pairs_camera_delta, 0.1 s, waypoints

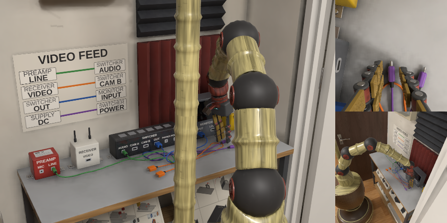R 236 106 1659, 16 86 48, 69 25 -68, 28. Camera 1498, 0 -93 -36

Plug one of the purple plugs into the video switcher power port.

position x=-10 y=+5 z=-9 rotation rx=-0.1 ry=-0.5 rz=-0.2
